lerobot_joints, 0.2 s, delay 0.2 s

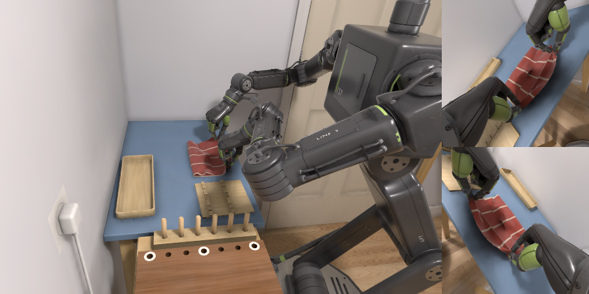R joints 2 60 -17 114 61 -53 -8, 406 -297 40, 0 -1 -100, 82 58 -1, 0, tips 16 40 122, 17 54 123, 7 45 63, -10 43 56, -22 42 51. L joints 57 2 -95 102 19 -90 86, 367 -124 40, 1 1 -100, -97 24 -1, 0, tips 14 -41 123, 16 -53 125, 6 -45 63, -10 -43 56, -22 -41 51. Torso joints 433. Base. Camera 423 676 565, -3 -86 -50, -100 -1 7
{"right_j1.pos": 2.0, "right_j2.pos": 60.4, "right_j3.pos": -17.2, "right_j4.pos": 113.8, "right_j5.pos": 61.2, "right_j6.pos": -53.4, "right_j7.pos": -7.8, "right_grip.pos": 0, "right_thumb_x.pos": 15.9, "right_thumb_y.pos": 39.5, "right_thumb_z.pos": 122.4, "right_index_x.pos": 16.6, "right_index_y.pos": 54.1, "right_index_z.pos": 123.3, "right_middle_x.pos": 6.7, "right_middle_y.pos": 44.9, "right_middle_z.pos": 62.8, "right_ring_x.pos": -10.3, "right_ring_y.pos": 42.6, "right_ring_z.pos": 56.2, "right_little_x.pos": -21.8, "right_little_y.pos": 41.9, "right_little_z.pos": 51.0, "left_j1.pos": 57.1, "left_j2.pos": 1.6, "left_j3.pos": -94.6, "left_j4.pos": 101.8, "left_j5.pos": 19.2, "left_j6.pos": -89.8, "left_j7.pos": 86.3, "left_grip.pos": 0, "left_thumb_x.pos": 13.7, "left_thumb_y.pos": -40.8, "left_thumb_z.pos": 123.3, "left_index_x.pos": 16.5, "left_index_y.pos": -53.3, "left_index_z.pos": 124.8, "left_middle_x.pos": 6.2, "left_middle_y.pos": -44.8, "left_middle_z.pos": 63.0, "left_ring_x.pos": -9.7, "left_ring_y.pos": -42.5, "left_ring_z.pos": 55.9, "left_little_x.pos": -22.0, "left_little_y.pos": -41.4, "left_little_z.pos": 51.2, "t1.pos": 433.0, "forward.pos": 0.0, "left.pos": 0.0, "turn_left.pos": 0.0}

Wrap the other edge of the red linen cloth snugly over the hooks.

{"right_j1.pos": 4.2, "right_j2.pos": 60.1, "right_j3.pos": -18.1, "right_j4.pos": 113.0, "right_j5.pos": 62.6, "right_j6.pos": -55.2, "right_j7.pos": -8.7, "right_grip.pos": 0, "right_thumb_x.pos": 16.2, "right_thumb_y.pos": 44.6, "right_thumb_z.pos": 120.8, "right_index_x.pos": 17.5, "right_index_y.pos": 48.8, "right_index_z.pos": 121.4, "right_middle_x.pos": 6.6, "right_middle_y.pos": 44.1, "right_middle_z.pos": 63.4, "right_ring_x.pos": -10.5, "right_ring_y.pos": 42.8, "right_ring_z.pos": 56.1, "right_little_x.pos": -21.3, "right_little_y.pos": 41.9, "right_little_z.pos": 50.8, "left_j1.pos": 57.4, "left_j2.pos": 1.9, "left_j3.pos": -93.4, "left_j4.pos": 101.9, "left_j5.pos": 20.7, "left_j6.pos": -89.7, "left_j7.pos": 85.7, "left_grip.pos": 0, "left_thumb_x.pos": 16.4, "left_thumb_y.pos": -49.0, "left_thumb_z.pos": 120.7, "left_index_x.pos": 18.0, "left_index_y.pos": -43.7, "left_index_z.pos": 121.1, "left_middle_x.pos": 6.2, "left_middle_y.pos": -44.8, "left_middle_z.pos": 63.4, "left_ring_x.pos": -9.8, "left_ring_y.pos": -42.7, "left_ring_z.pos": 55.6, "left_little_x.pos": -21.3, "left_little_y.pos": -40.6, "left_little_z.pos": 52.0, "t1.pos": 433.1, "forward.pos": 0.0, "left.pos": -0.1, "turn_left.pos": 0.0}
